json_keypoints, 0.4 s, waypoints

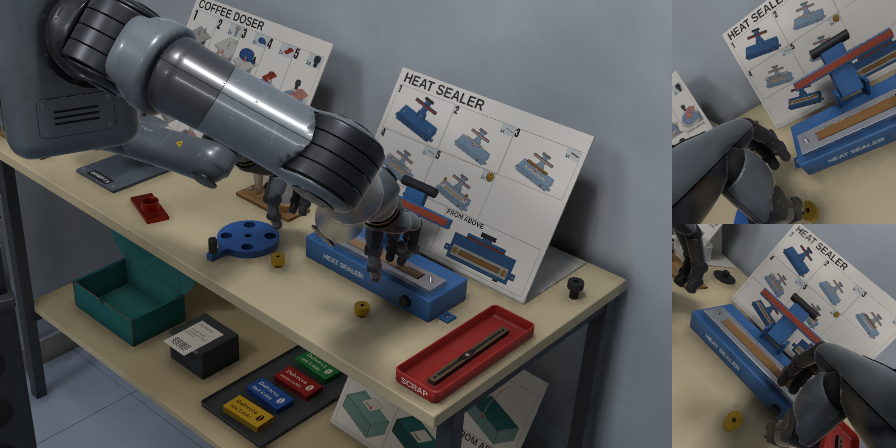R 511 -109 103, -2 4 -100, 84 55 1, 44, tips 17 19 124, 26 79 125, 6 80 125, -13 40 66. L 426 101 102, 4 -7 -100, -84 -54 0, 46, tips 17 -18 123, 27 -80 125, 6 -80 125, -13 -41 67. Base. Camera -170 -1378 1001, 37 79 -50, 91 -41 2
{"right": {"points": [512.8, -113.8, 222.4, 483.9, -126.5, 102.3, 537.4, -91.6, 102.8], "thumb": [16.8, 18.8, 123.8], "index": [26.4, 78.7, 124.8], "middle": [5.6, 79.5, 124.9], "ring": [-13.1, 40.1, 66.3]}, "left": {"points": [420.8, 109.4, 221.9, 398.3, 83.6, 102.3, 453.4, 119.1, 102.2], "thumb": [16.9, -18.0, 123.3], "index": [26.6, -80.2, 124.9], "middle": [5.6, -79.9, 124.5], "ring": [-13.1, -40.5, 66.6]}, "base": [0.0, 0.0, 0.000]}

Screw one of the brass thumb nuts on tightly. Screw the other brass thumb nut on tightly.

{"right": {"points": [484.3, -96.8, 203.7, 461.3, -115.2, 83.8, 504.8, -76.1, 83.7], "thumb": [17.2, 21.0, 123.3], "index": [26.3, 74.8, 124.3], "middle": [5.6, 74.6, 124.4], "ring": [-13.1, 40.1, 67.2]}, "left": {"points": [404.4, 108.1, 203.1, 384.9, 83.6, 83.3, 431.0, 124.0, 83.2], "thumb": [16.9, -18.4, 124.0], "index": [26.4, -76.0, 124.9], "middle": [5.6, -76.1, 124.5], "ring": [-13.2, -40.6, 66.2]}}
